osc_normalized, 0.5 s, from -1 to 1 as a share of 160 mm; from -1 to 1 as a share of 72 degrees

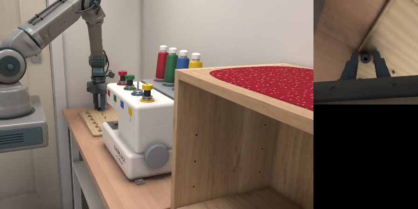R 439 339 726, 0 0 -100, 59 -81 0, 29. Camera 114 -1116 1160, 38 88 -27, 92 -39 2

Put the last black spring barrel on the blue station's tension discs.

[0.004, -0.017, 0.115, 0.000, 0.000, 0.000, 1.00]
